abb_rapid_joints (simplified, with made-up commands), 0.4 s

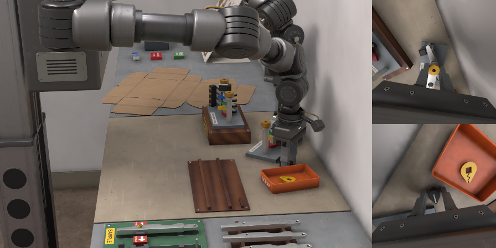R joints 88 2 -124 59 -59 15 7, 610 -112 14, 0 0 -100, -58 -82 0, 35. L joints 99 -5 -128 57 -60 27 28, 628 58 113, 0 0 -100, 77 -63 0, 25. Torso joints 756. Base. Camera 269 -1597 730, 4 93 -37, 100 -5 -2
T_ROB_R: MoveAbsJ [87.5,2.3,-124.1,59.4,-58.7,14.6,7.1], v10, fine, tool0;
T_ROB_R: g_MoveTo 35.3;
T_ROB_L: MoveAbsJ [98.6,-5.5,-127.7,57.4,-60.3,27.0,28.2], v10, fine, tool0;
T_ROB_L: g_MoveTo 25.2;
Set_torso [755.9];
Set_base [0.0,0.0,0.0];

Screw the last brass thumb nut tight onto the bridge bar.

T_ROB_R: MoveAbsJ [87.6,2.3,-124.0,59.4,-58.8,14.6,7.2], v10, fine, tool0;
T_ROB_R: g_MoveTo 35.9;
T_ROB_L: MoveAbsJ [99.2,-5.3,-128.9,58.4,-58.8,27.7,19.3], v20, fine, tool0;
T_ROB_L: g_MoveTo 15.5;
Set_base [-0.1,0.0,0.0];
